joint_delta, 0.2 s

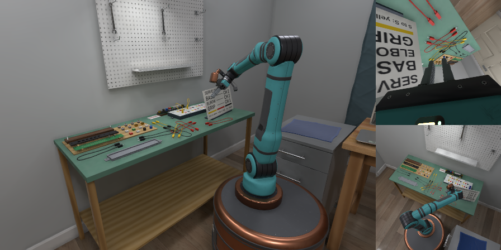R joints 35 -12 121 45 84 -96, 498 -112 939, 30 65 -70, -81 56 18, 19. Base. Camera -418 1000 1252, 68 -65 -34, -70 -72 -2

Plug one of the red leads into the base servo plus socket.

R509517542502511328500 B500500500
